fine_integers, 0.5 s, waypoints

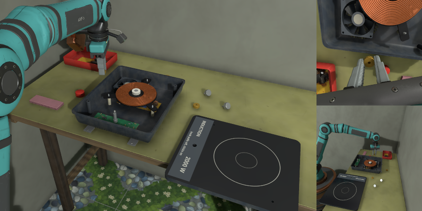R 714 454 88, 0 0 -100, -72 -69 0, 22. Base. Camera 175 -365 639, 57 56 -59, 71 -70 1
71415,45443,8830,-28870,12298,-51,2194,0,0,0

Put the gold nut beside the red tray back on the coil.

68305,38994,8588,-31354,-323,-20,0,-5,-2,-1
